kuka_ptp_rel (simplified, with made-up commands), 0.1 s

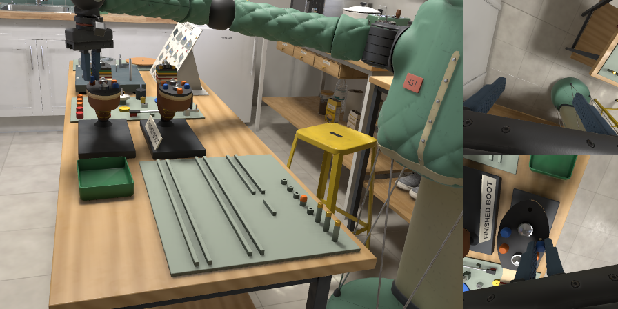R joints 98 47 -90 74 -87 96 -82, 928 -415 1014, 0 0 -100, 94 34 0, 15. L joints 4 110 11 113 115 -95 26, 564 563 1156, 0 0 -100, 0 -100 0, 110. Torso joints 564. Base. Camera 1142 788 1306, -44 -81 -39, -89 45 7

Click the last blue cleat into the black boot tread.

R: PTP_REL {A1 -0.25, A2 0.12, A3 -0.02, A4 0.24, A5 -0.09, A6 -0.25, A7 0.10}
R: GRIP(8.0)
